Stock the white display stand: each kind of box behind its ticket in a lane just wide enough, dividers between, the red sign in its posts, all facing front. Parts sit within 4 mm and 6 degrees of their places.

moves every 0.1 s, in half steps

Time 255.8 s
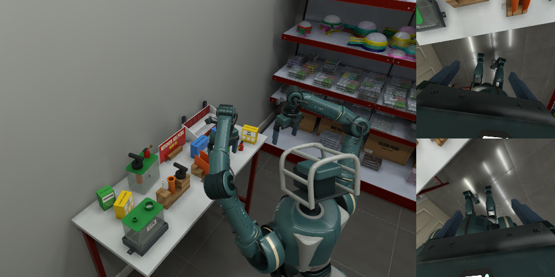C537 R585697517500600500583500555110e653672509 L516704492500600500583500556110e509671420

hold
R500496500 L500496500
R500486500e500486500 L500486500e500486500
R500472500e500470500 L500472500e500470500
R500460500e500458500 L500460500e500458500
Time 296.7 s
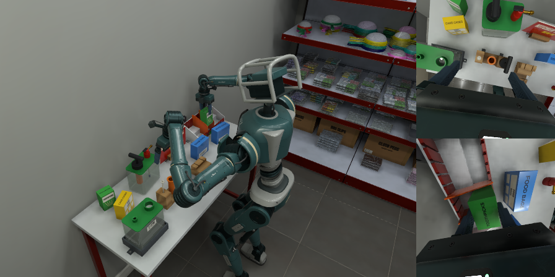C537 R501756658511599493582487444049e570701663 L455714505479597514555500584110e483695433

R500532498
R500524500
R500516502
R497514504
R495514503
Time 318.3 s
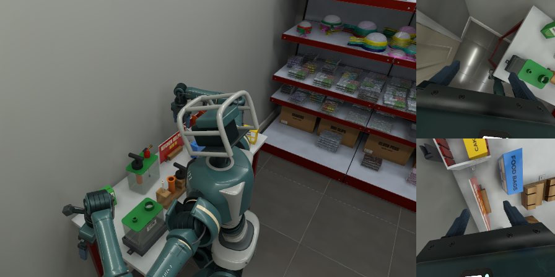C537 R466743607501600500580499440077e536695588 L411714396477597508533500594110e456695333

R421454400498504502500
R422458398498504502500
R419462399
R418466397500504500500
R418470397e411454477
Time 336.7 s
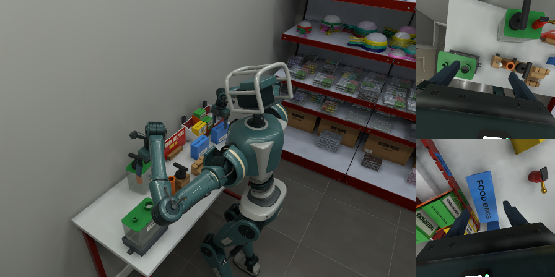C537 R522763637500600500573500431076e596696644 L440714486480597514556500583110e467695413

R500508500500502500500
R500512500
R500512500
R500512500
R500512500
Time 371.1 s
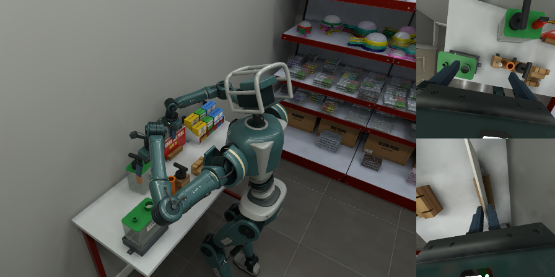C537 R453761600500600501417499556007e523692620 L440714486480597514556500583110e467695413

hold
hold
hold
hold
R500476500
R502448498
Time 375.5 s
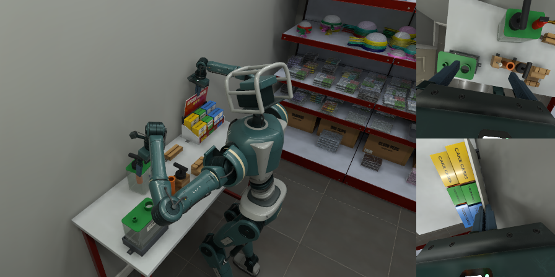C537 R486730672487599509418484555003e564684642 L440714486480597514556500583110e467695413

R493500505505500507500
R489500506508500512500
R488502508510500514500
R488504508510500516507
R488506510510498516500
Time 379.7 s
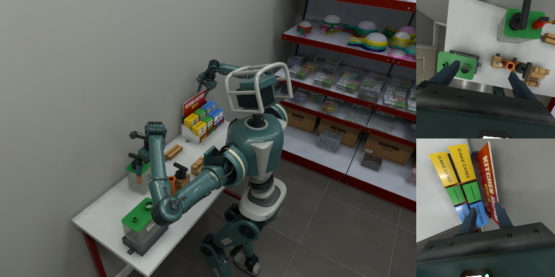C537 R493726668470593521423463552041e582686644 L440714486480597514556500583110e467695413

R589474442498500498540
R580476448498500498540
R560482459498500500540
R532492477500500500540
R512498492500498500533
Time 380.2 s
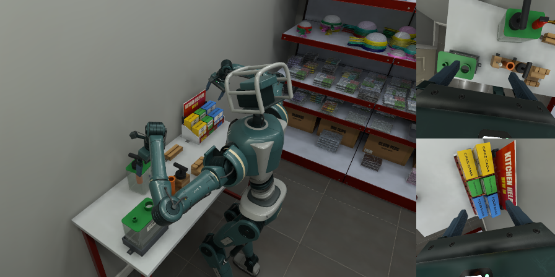C537 R510721656470593521423463552091e599689642 L440714485480597514556500583110e467695413

hold
hold
hold
hold
hold
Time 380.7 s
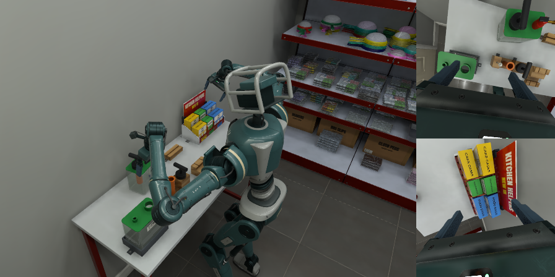C537 R510721656470593521422464551110e599689642 L440714486480597514556500583110e467695413

hold
hold
hold
hold
hold
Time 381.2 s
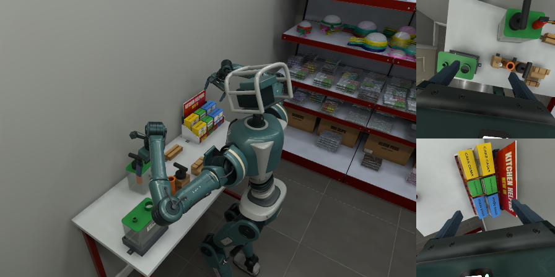C537 R510721656470593521422464551110e599689642 L440714486480597514556500583110e467695413

done
